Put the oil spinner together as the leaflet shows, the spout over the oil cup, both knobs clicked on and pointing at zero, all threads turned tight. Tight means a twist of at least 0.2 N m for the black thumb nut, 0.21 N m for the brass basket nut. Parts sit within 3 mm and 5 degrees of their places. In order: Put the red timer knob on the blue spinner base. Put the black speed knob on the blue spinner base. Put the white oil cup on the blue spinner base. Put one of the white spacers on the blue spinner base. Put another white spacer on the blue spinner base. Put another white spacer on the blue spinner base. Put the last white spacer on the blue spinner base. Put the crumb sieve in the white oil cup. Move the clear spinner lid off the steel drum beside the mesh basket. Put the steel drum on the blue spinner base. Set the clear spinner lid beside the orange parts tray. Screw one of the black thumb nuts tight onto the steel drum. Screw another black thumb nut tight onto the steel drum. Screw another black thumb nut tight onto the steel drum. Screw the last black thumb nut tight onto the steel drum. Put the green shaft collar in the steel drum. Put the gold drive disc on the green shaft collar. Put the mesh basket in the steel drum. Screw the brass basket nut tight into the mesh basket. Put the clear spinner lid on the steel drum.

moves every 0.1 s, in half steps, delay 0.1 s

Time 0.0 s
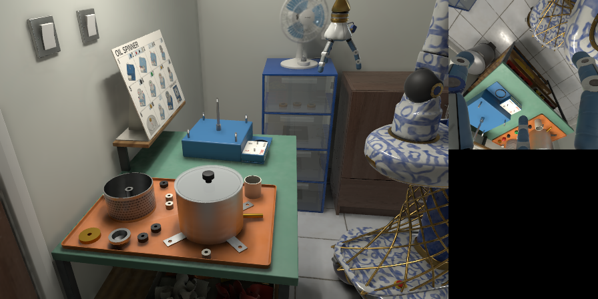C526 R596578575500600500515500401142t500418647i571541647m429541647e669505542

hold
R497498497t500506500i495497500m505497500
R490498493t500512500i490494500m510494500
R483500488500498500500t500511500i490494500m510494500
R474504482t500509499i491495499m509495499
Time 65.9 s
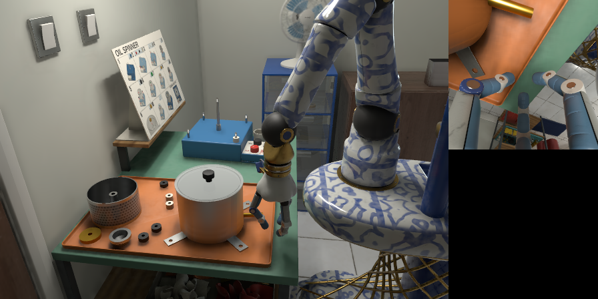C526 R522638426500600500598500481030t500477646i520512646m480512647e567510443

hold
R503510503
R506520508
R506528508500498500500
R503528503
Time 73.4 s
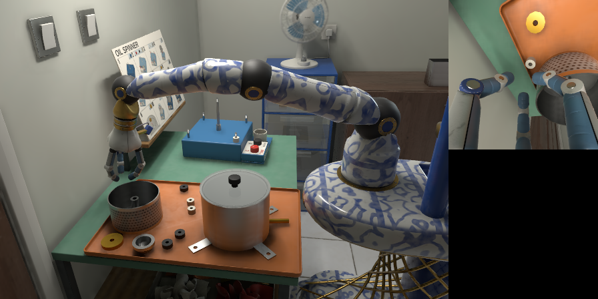C526 R419626474479598502541510409031t500476647i520512646m480512647e511559458

R496548505500504500500
R499538504
R499520502
hold
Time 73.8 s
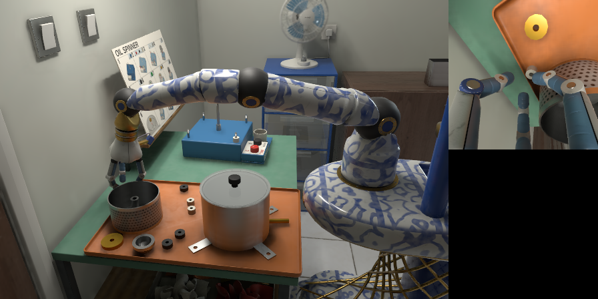C526 R418635476480598502539510408031t500476647i520512646m480512647e510563458

R500500500500502500500
hold
hold
R501508498
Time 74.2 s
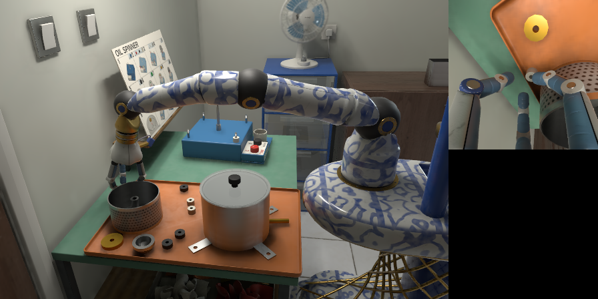C526 R418636476480598503538510408031t500476647i520512646m480512647e510563458

R501516496500498500500
R503520490499496497500
R504516487499494496500
R502516488499496496500
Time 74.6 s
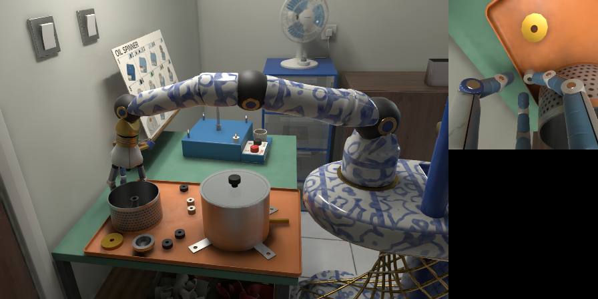C526 R419639474481598502540509409031t500476647i520512646m480512647e509565458

R500518492t500503500i498499500m503498500
R501522498499498497500t500506500i496498500m505497500
R501518498i496498500m505497500
R500512500500500500500t500506500i496498500m505497500
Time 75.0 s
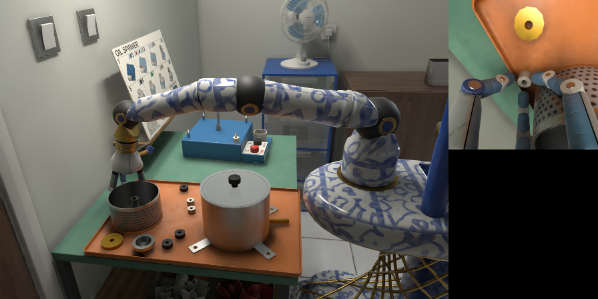C526 R419643473483599501542508410024t500480647i518510647m483510647e509568459

Rt500506500i496498500m505497500
Rt500505500i496498500m505497500
Rt500502499i498499499m503498498
Rt500504497i494496496m507495495
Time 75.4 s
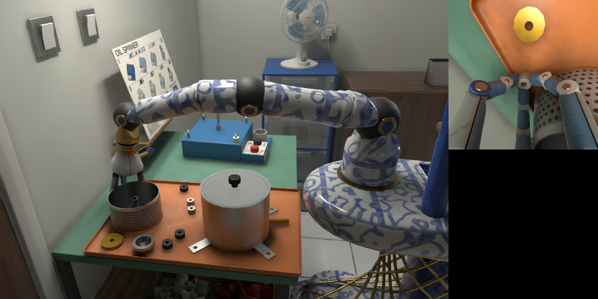C526 R419643473482598501542508410017t500484647i516509647m486508648e509568458

Rt500508495i490494494m511493493
Rt500509495i489494494m512493493
R501500498t500509496m511494494
R502498501
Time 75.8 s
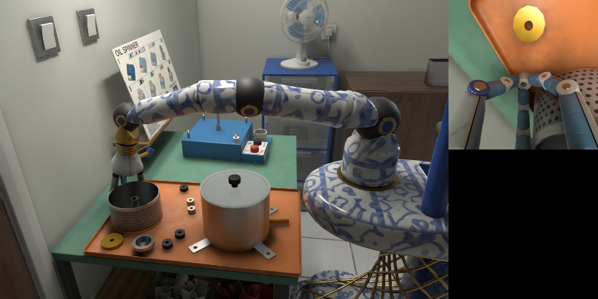C526 R419644473483598501542508410015t500485646i515508646m487508646e509568458

R506498508
R511498518
R514498523
R514498523
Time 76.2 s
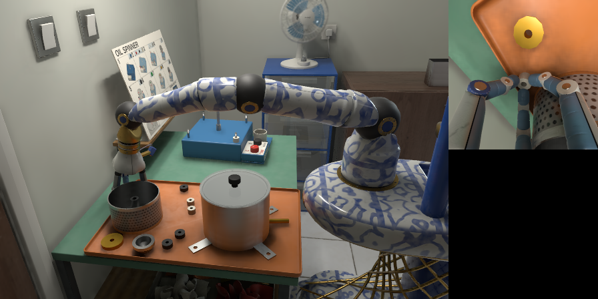C526 R421643476482598501542508410013t500487645i515508646m487508646e509565459

R516502524
R513504525t500503499i493497497m508496497
R509504518t500501499i497499499m503499499
Rt500500499i500501500m499501501
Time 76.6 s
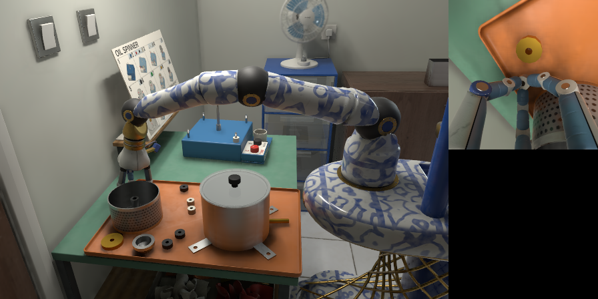C526 R423643479482598500542508410011t500489645i514507645m487506646e510561459

Rt500499500i501501500m499501500
Rt500498500i502501500m499501500
Rt500497501i502501500m499501500
Rt500492501i505503500m495503500
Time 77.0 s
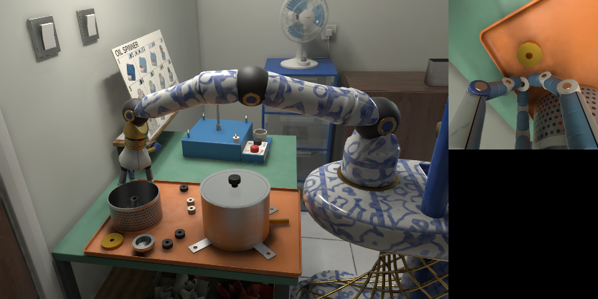C526 R423643480483599501542508409016t500487644i516508645m485508646e510561459

Rt500489502m494504500
Rt500488502i503502501
Rt500492502i501502501m498502501
Rt500498501
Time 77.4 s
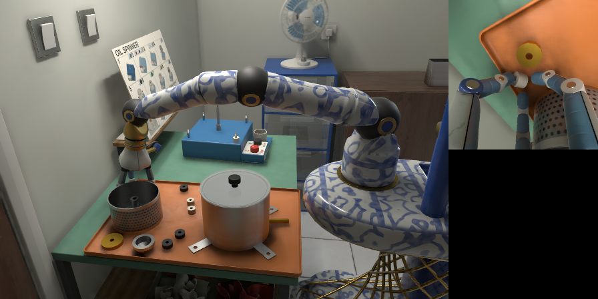C526 R423644480483599501542508410032t500475646i520511646m479512646e510562459

Rt500502500
hold
hold
hold
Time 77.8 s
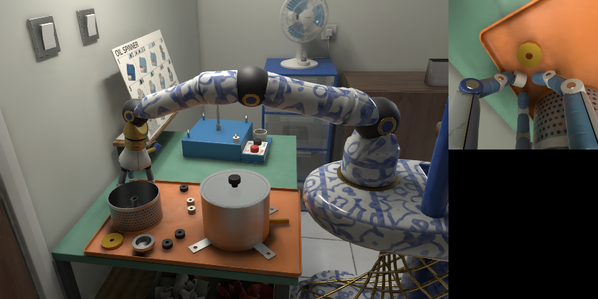C526 R423643480483599501542508410031t500476646i520512646m480512647e510562459

hold
R501496498496502499500
R503494497492504498500
R503492497490504497500
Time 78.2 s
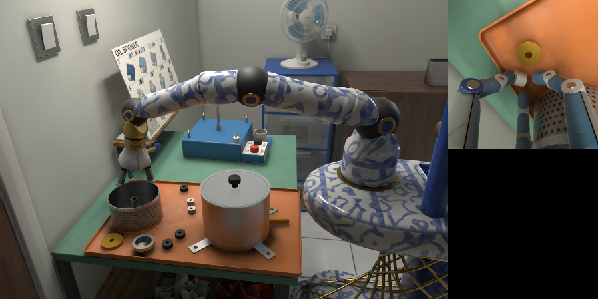C526 R424643479484599499541506409031t500476646i520512646m480512647e510562460

R503492497489504496500
R504494495489504496500
R502494494489504496500
R504494495487504496500
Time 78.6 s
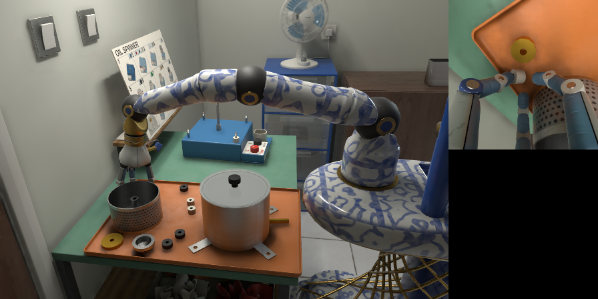C526 R424641478486599491538497407031t500476646i520512646m480512647e510562463

R504494495487506496500
R504496495489506495500
R504496495489504495500
R503494499
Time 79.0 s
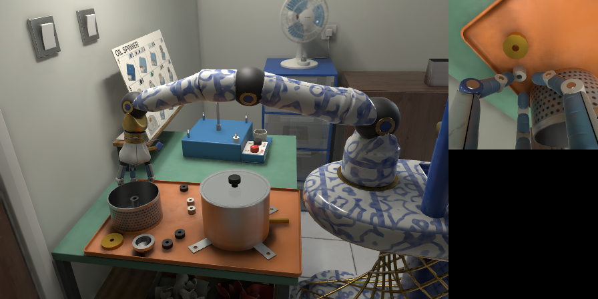C526 R425641477489598484534488407031t500476646i520512646m480512647e509564467

R501490498
hold
hold
hold
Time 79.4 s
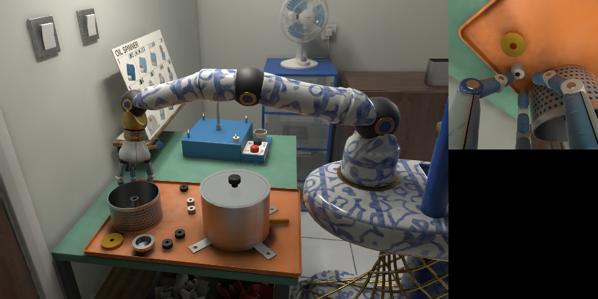C526 R425639477489598482534487407031t500476646i520512646m480512647e509564468

R498500508506502500500
R495502515511502497500
R496512511509500499500
R498524506t500502500i498499500m503498499
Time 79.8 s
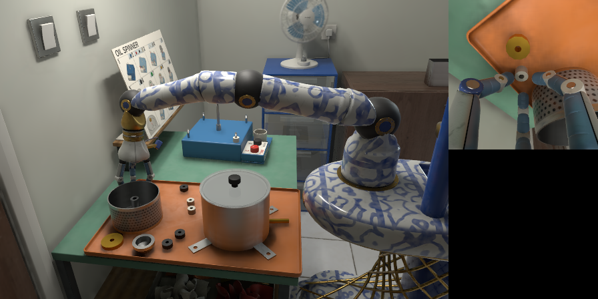C526 R424640479490599488533492406031t500476646i520512646m480512647e509566467

R499526502t500505500i496498500m505497499
R500522500m505497500
R500514500t500505500i496498500m504498500
Rt500505500i496497500m504498500
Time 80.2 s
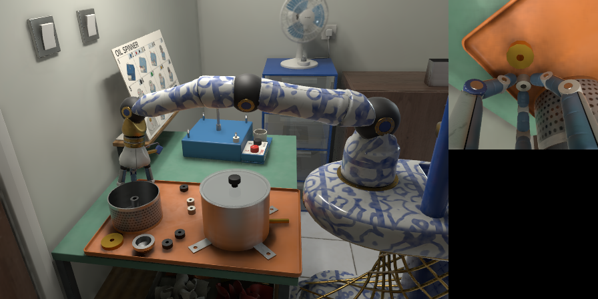C526 R424645479490599488533492406021t500482646i516510646m484509647e508568467

Rt500505500i496497500m505497500
Rt500501500i499499500m501499500
Rt500503498i495497497m505497497
Rt500507496i491495494m509495494
Rt500509496i489493494m511494494
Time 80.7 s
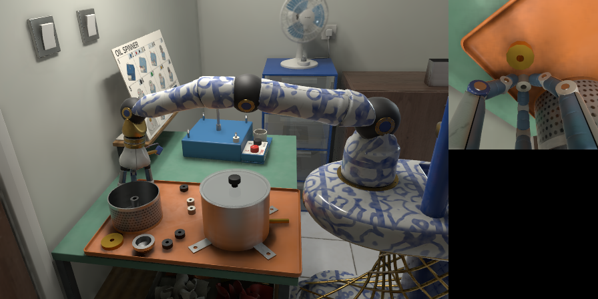C526 R424645479490599488533492406017t500483647i515509647m486508647e508568467

hold
R502490501i490494495
R502472501
R506448506500502500500
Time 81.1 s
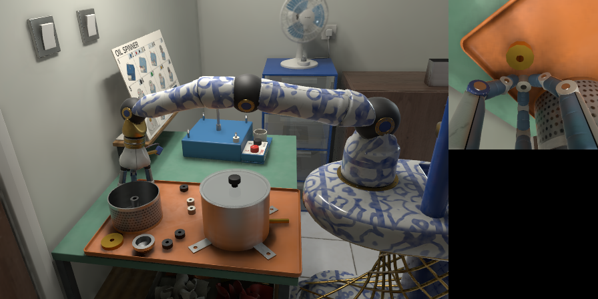C526 R424644479490599488533492406016t500484646i515508646m487508646e509567467

R517426514500504500500e513450492
R535416530501508498500
R553418546501512498500
R565432566503516499500
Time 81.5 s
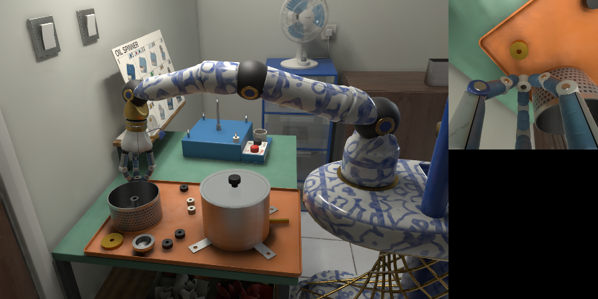C526 R429629483489599488529492405016t500484646i515508646m487508646e514552466

R572450579503518499500
R571464587501520498500
R569472595501522496500e529458522
R563474601501522496500e521472526
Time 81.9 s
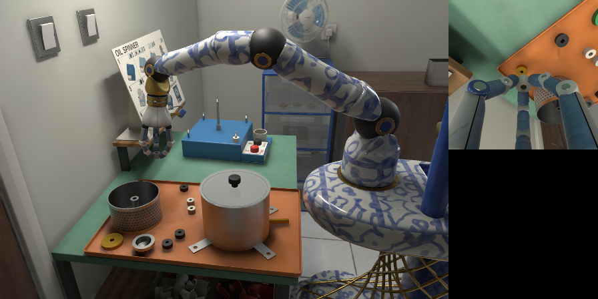C526 R444619500488599490515492402016t500484646i515508646m487508646e522538469

R553476605501522498500
R547476611501524498500
R538476613501522498500
R529480608503520499500
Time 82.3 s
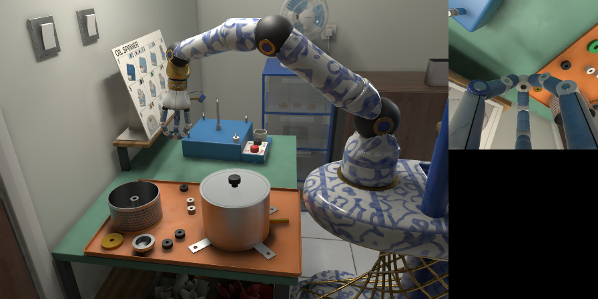C526 R456613522487599493499492400016t500484646i515508646m487508646e525535478

R522484605502520501500e495524555
R516490589500516500500e493530550
R508498568500512500500
R504502541500508500500
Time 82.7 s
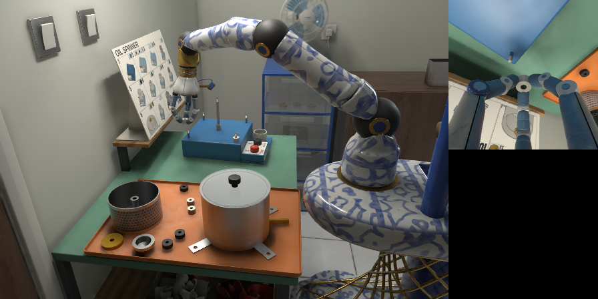C526 R460611543487599494486492401016t500484646i515508646m487508646e524541489

R501502517
hold
R499500497502500501500
hold
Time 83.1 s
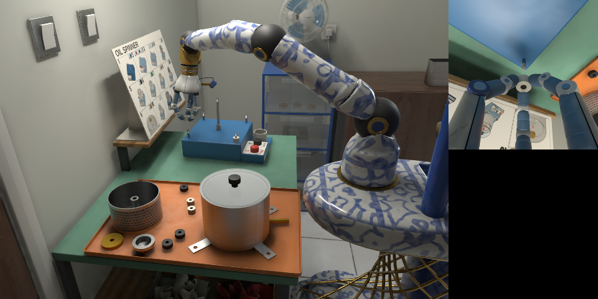C526 R460611546487599495483493402016t500484646i515508646m487508646e524542491

R500498500
R500506500
R502518501
R501528498
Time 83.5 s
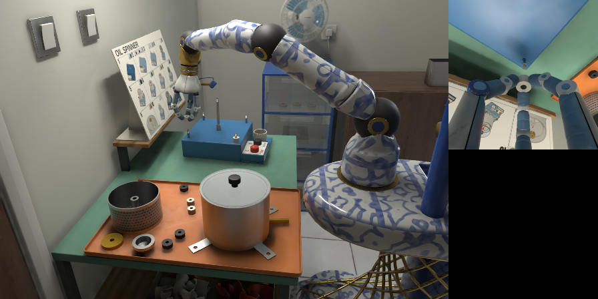C526 R460612546487599495483493402016t500484646i515508646m487508646e524542490

R501534498
R500534500
R502528501
R502518501
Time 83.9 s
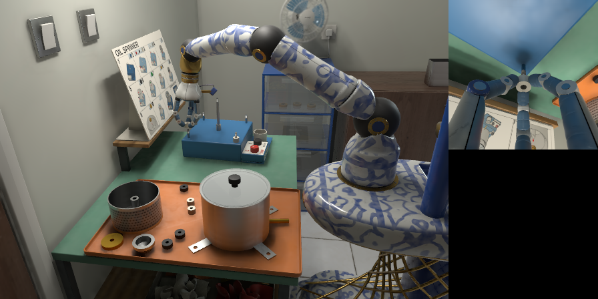C526 R460619546487599495483493402016t500484646i515508646m487508646e523544490

hold
hold
hold
R500514500
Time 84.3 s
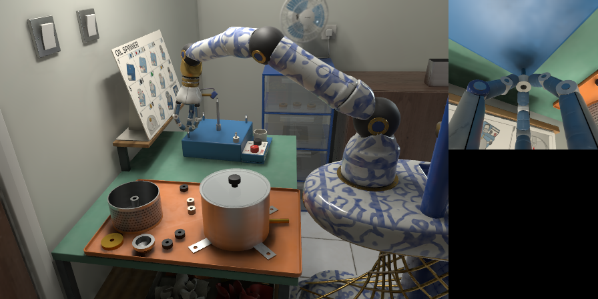C526 R460620546487599495483493402016t500484646i515508646m487508646e523544490

R500530500
R500536500
R500528500t500506497i492496496m507496497
R500516500t500502499i497498499m502499499
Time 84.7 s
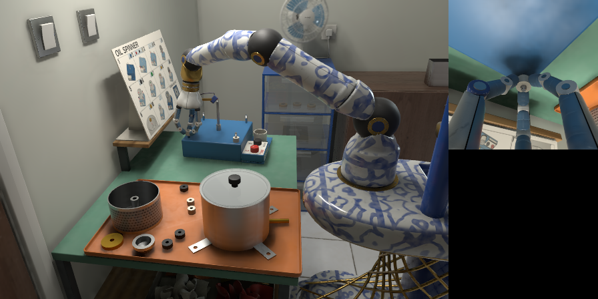C526 R460626546487599495483493402016t500484646i515508646m487508646e522546491

R500506500t500499500i501500500m499500500
Rt500499500i501501500m499501500
Rt500498500i502501500m499501500
Rt500498500i502501500m498501500
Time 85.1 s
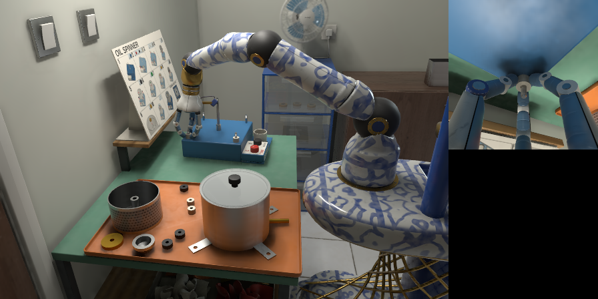C526 R460628546487599495483493402020t500482647i516510646m485509646e522546491

Rt500495500i504502500m496502500
hold
Ri502501500m497502500
hold
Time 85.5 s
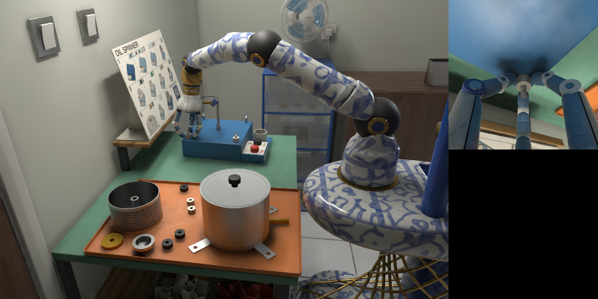C526 R460628546487599495483493402028t500478646i520511646m481511646e522546491

hold
hold
R500478500
R500454500t500499500i501500500m499500500
R501442498
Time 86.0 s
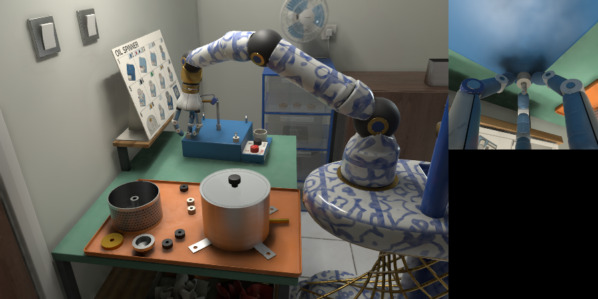C526 R460623546486599495483493402029t500477647i520511646m480512646e523544491

R500444494498506499500e505486491
R493460475497522497500
R486476450495540496500
R482484423494560494500
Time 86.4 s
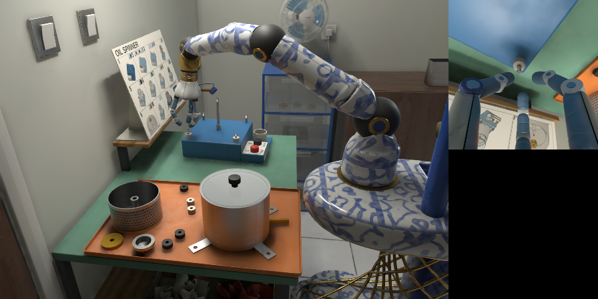C526 R459614541487599496468492406031t500477646i520511647m480511647e523541486

R481488406492576491500
R484492397492586491500
R487492395492588491500e497492415
R493492395492588491500e499496416
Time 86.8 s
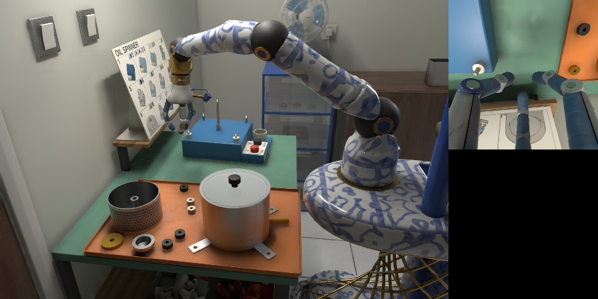C526 R455612520490599497420490441031t500477646i521511647m480511647e522538469

R495496394492590491500e505496418
R503498396494590492500e512494420
R508498395494588492500e514498423
R513502397496588492500e519500420
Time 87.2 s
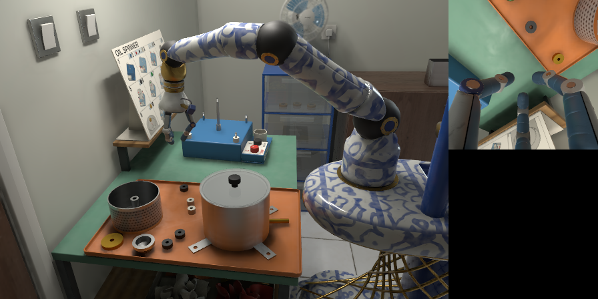C526 R455611498493600498400494502031t500477646i521511647m480511647e525536452

R518506397496590492500e521502419
R521512398497590495500e526506418
R527520400498590493500e528510419
R534536399498588493500e529518419
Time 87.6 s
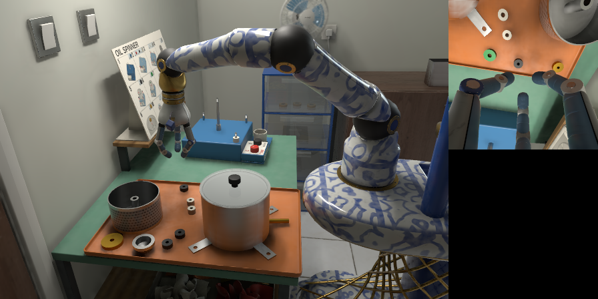C526 R460614476497600499422498563031t500477646i521511647m480511647e530537434

R534552404499586496500e529526419
R531572420499572496500e520536429
R527584439499554496500
R517578466501532498500
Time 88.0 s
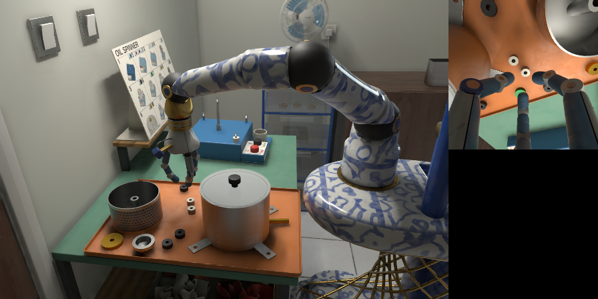C526 R466628459500600500464500593031t500477646i521511647m480511647e534544419

R509560486500514500500
R503532497
hold
hold
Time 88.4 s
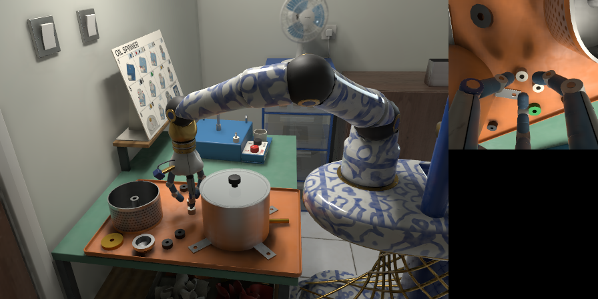C526 R467637457500600500470500596031t500477646i521511647m480511647e534547417

hold
R502510501500504500500
R504520501500508500500
R504530501500508500500
R504534501t500503500i498499500m502499500
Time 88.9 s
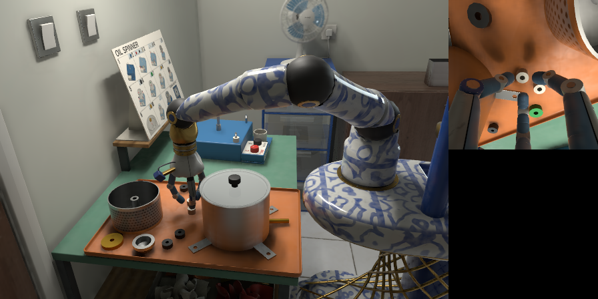C526 R468639457500600500474500597031t500477646i521511647m480511647e533549417

R502530501500502500500t500505500i496498500m504498500e494520494
R500520500i496498500m504498500
R500510500t500505500i496498500m504498500
Rt500505500i496498500m504498500
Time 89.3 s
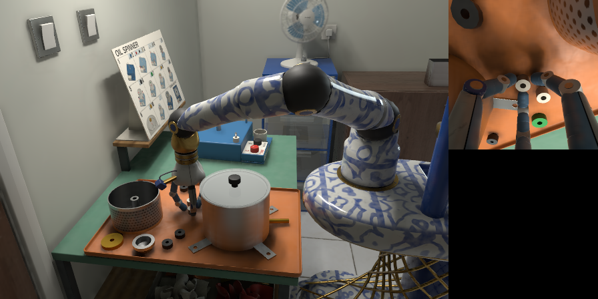C526 R468645457500600500475500597022t500481646i517510647m483510647e532552416

Rt500505500i496498500m504498500
Rt500501500i499500500m501500500
Rt500504498i494497497m506497497
R500500500t500508496i489494494m511494494
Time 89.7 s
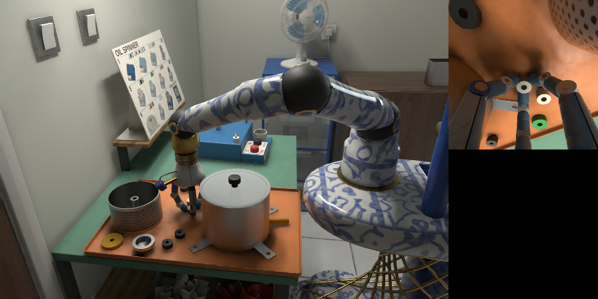C526 R468645457500600500475500597018t500484647i515509647m485509647e532552416

R500496500t500511494i486492492m514492492
R500482500
R500460500
R500432500m512493493
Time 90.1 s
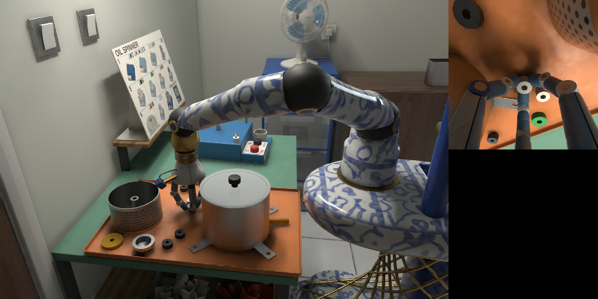C526 R468641457500600500475500597015t500486646i515509646m486508646e533550416

R500410500t500509496e522462505
R505404512e520462510
R510408528e517460518
R520422557e512460529
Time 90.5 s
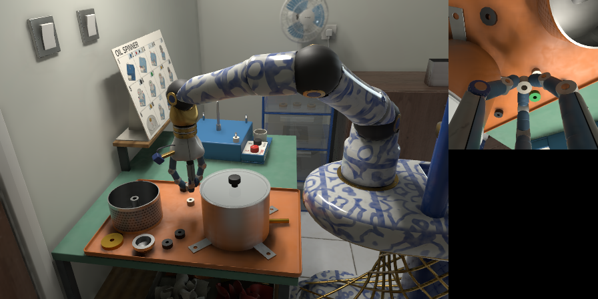C526 R469622460499600500475500597015t500485646i515508646m486508646e537541419

R531438583e505462537
R539458602e497468543
R541474609e490474545
R542486614
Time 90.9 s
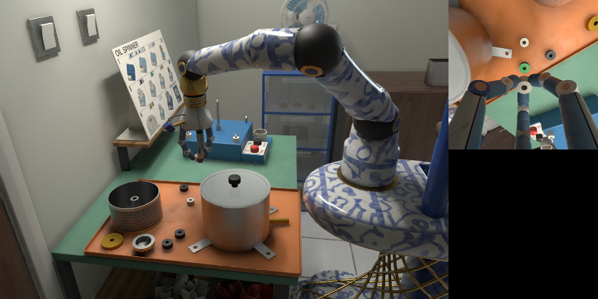C526 R477612479499600499475500597015t500485646i515508646m486508646e538534427

R542492614
R542494614
R544494614e478494558
R544494614
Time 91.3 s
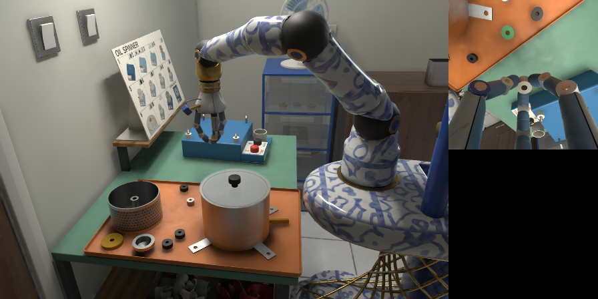C526 R486611503500600499475501597015t500485646i515508646m486508646e534530440

R542496614
R542496614
R544496614e477506573
R545496612
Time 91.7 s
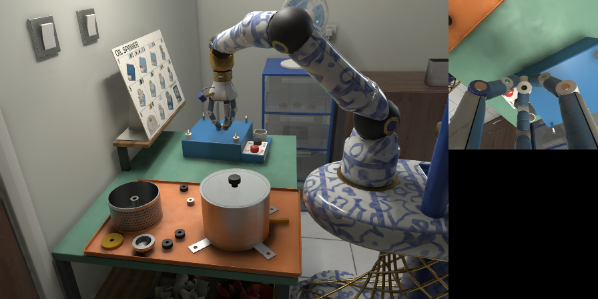C526 R496610528500600499475501597015t500485646i515508646m486508646e529530456

R543496612
R542496614i486491492m512494494
R544496614e490520587
R545498612e493526588
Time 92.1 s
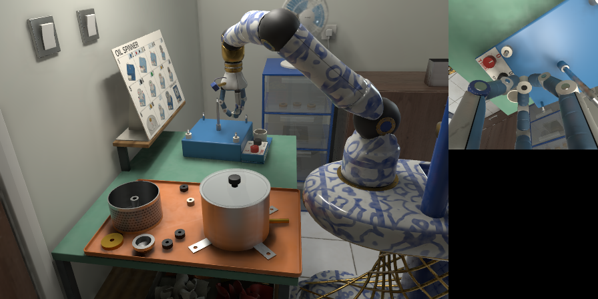C526 R505609551500600499475501597015t500485646i515508646m487508646e527533475

R541498609e499526590
R539498598
R531502583
R521508555
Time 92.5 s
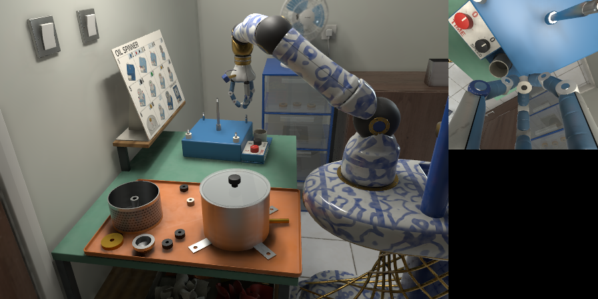C526 R513609572500600499475501597015t500485646i515508646m487508646e528538493

R512514529
R505510510
hold
hold
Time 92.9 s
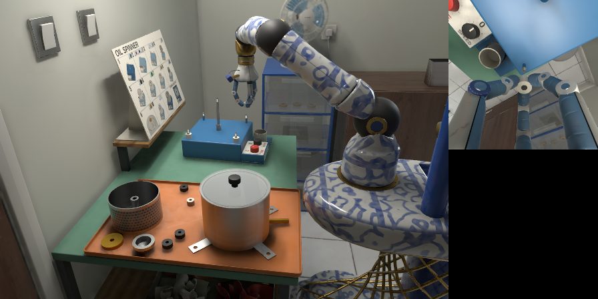C526 R515611576500600500475500597015t500485646i515508646m487508646e528540496

hold
hold
R500512500
R500524500
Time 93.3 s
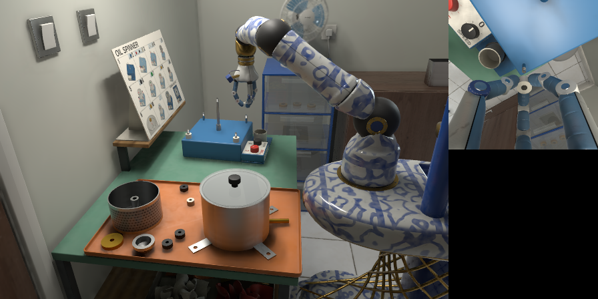C526 R515612576500600500475500597015t500485646i515508646m487508646e528540496

R500534500
R499534502
R500530500
R500524500
